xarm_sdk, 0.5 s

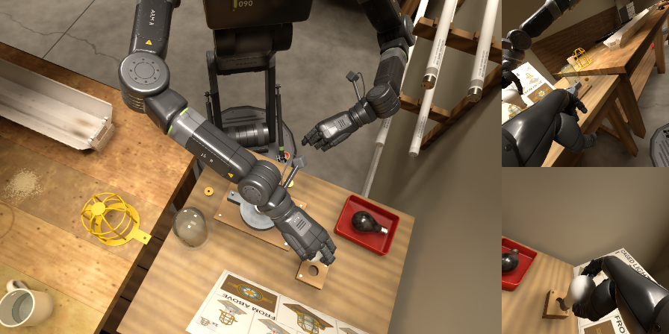R 670 25 161, 27 21 -94, 74 58 34, 52, tips 15 12 124, 24 78 125, 6 79 125, -10 42 57, -22 41 52. L 347 122 59, -6 -35 -94, -36 88 -31, 27, tips 15 -18 124, 16 -76 125, 6 -44 74, -10 -40 66, -22 -39 60. Base. Camera 789 -173 947, -39 10 -91, 16 99 4
right.set_servo_cartesian([670.5, 24.9, 161.2, 159.9, 0.2, 128.2])
right.set_gripper_position(457)
right.move_thumb(15.1, 11.8, 124.5)
right.move_index(24.0, 78.4, 125.2)
right.move_middle(6.1, 78.6, 125.3)
right.move_ring(-10.1, 41.7, 56.6)
right.move_little(-21.7, 40.9, 51.7)
left.set_servo_cartesian([346.6, 121.6, 58.7, -161.8, -10.0, -161.0])
left.set_gripper_position(241)
left.move_thumb(15.2, -17.5, 124.2)
left.move_index(15.5, -75.8, 125.5)
left.move_middle(6.3, -43.6, 74.1)
left.move_ring(-9.9, -40.0, 66.1)
left.move_little(-21.5, -38.8, 59.7)
base.move(0.0, 0.0, 0.0)

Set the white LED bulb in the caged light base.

right.set_servo_cartesian([609.6, -9.3, 160.3, 160.3, -0.1, 156.9])
right.set_gripper_position(325)
right.move_thumb(16.0, 30.2, 122.6)
right.move_index(22.9, 69.2, 123.7)
right.move_middle(6.1, 69.6, 123.4)
right.move_ring(-10.3, 41.8, 56.4)
right.move_little(-21.4, 41.3, 51.5)
left.set_servo_cartesian([346.6, 121.8, 58.6, -161.9, -10.0, -161.0])
left.set_gripper_position(243)
left.move_index(15.9, -75.7, 125.4)
left.move_middle(6.3, -44.0, 74.2)
left.move_ring(-10.0, -40.1, 66.2)
left.move_little(-21.0, -38.8, 59.1)
